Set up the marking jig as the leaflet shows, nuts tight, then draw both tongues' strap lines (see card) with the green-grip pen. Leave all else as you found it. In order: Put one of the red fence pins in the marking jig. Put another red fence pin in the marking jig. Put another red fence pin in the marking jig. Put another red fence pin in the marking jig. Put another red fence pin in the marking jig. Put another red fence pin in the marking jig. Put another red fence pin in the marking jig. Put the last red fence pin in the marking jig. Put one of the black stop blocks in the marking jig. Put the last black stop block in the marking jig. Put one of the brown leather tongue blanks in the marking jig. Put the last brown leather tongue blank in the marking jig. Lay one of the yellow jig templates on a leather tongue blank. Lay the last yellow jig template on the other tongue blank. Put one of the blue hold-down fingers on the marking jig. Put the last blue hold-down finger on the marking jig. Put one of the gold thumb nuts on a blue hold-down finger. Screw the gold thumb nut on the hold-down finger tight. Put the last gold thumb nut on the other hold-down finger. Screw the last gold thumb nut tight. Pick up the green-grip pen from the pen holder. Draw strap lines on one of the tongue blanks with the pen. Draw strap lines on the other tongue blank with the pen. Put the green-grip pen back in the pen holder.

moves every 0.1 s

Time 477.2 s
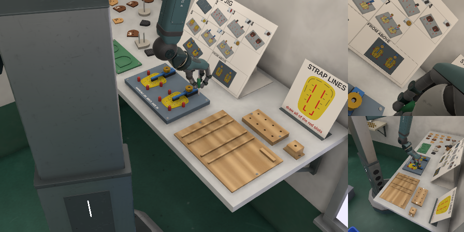C542 R523724536510599503589490544001t515538624i524552625m506557624e506587521

R544501464501511493500
R544501464501511493500
R544501464500510493500
R544501464500509493500
R544501464500509492500
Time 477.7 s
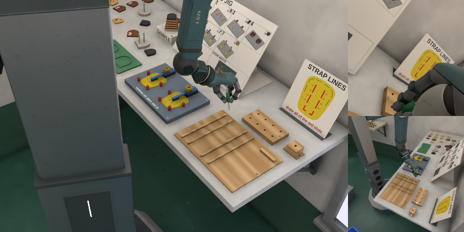C542 R550725516523597502594477525001t515538624i524552625m506557624e512592504

R544501464499508492500
R543501464499507493500
R543501465499507493500
R543501465499507493500
R544501465499506493500
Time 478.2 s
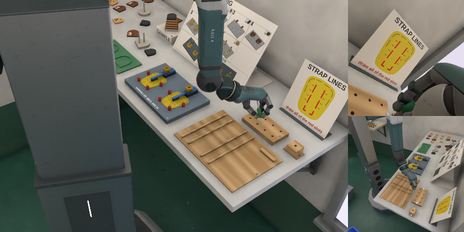C542 R574725497536593497593465512001t515538624i524552625m506557624e514599491

R543502466498506493500
R538504470498505494500
R532506475499504495500
R522510485499502497500
R513513494
